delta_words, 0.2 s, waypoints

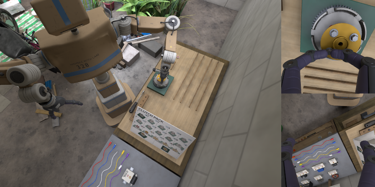R -412 687 197, 0 100 0, 87 0 49, 126, tips 0 -74 146, 0 74 147. L 140 1005 537, 0 100 0, 27 0 96, 4, tips 0 12 130, 0 -9 131. Base. Camera 1961, -4 92 39, 100 4 0

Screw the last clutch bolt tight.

R right 0 tipaway 0 L right 0 cw 31 close 4t500492496i500511493 B500500500
